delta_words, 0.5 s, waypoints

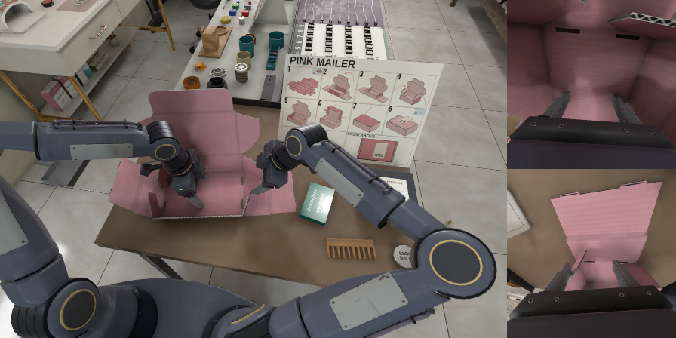R -7 624 409, -47 86 18, -6 18 -98, 78. L -169 660 387, 20 98 1, -3 0 100, 80. Base. Camera 677, -2 82 57, 100 3 0

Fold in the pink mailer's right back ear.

R left 74 down 11 near 17 tipnear 6 ccw 4 tipright 2 open 30 L down 11 away 1 tipaway 0 open 1 B500500500
